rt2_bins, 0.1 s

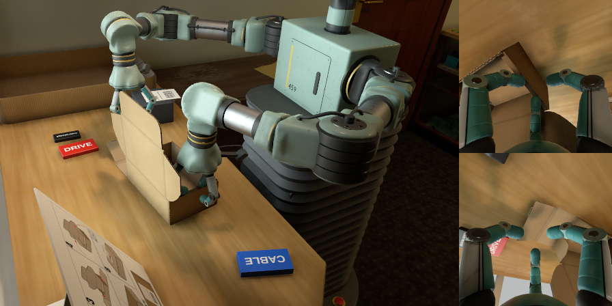R 518 -225 941, -1 14 -99, -11 98 14, 41, tips 0 -29 133, 25 14 133, -25 14 133. L 478 127 909, 2 -8 -100, -16 98 -8, 38, tips 0 27 132, 24 -13 129, -23 -13 130. Base. Camera 773 750 1482, -43 -71 -55, -88 48 6

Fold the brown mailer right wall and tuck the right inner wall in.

0 128 128 128 128 128 128 181 128 128 128 128 128 128 128 128 128 128 128 130 128 128 128 182 128 128 128 128 128 128 128 128 128 128 128 128
